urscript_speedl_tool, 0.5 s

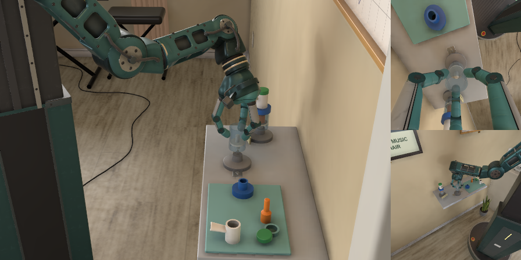R 100 613 1077, 0 100 0, -63 0 77, 35, tips 0 -24 151, 23 13 151, -23 13 152. Base. Camera 702, 0 49 87, 100 1 0

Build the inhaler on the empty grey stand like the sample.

speedl(in_tool([-0.002, -0.002, 0.035, -0.01, -0.01, 0.00]), a=5)
rq_move(220)
set_thumb([0.000, 0.000, 0.000])
set_index([0.000, 0.002, 0.000])
set_middle([0.000, 0.002, 0.000])
set_base([0.000, 0.000, 0.000])
